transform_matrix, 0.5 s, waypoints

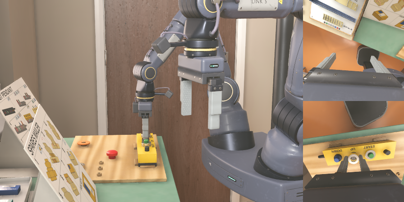R 318 -310 90, 0 0 -100, 35 94 0, 33. L 449 369 317, 0 0 -100, 0 -100 0, 110. Base. Camera 841 1131 523, -35 -92 -20, -93 36 0
right matrix: -0.937 0.350 -0.003 0.318 0.350 0.937 -0.003 -0.310 0.002 -0.004 -1.000 0.090; gripper: 0.033
left matrix: 1.000 0.000 -0.002 0.449 0.000 -1.000 -0.001 0.369 -0.002 0.001 -1.000 0.317; gripper: 0.110
base: 0.000 0.000 0.000

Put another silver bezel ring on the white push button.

right matrix: -0.936 0.352 -0.002 0.318 0.352 0.936 -0.004 -0.310 0.000 -0.004 -1.000 0.085; gripper: 0.000
left matrix: 1.000 0.000 -0.003 0.449 0.000 -1.000 -0.001 0.369 -0.003 0.001 -1.000 0.317
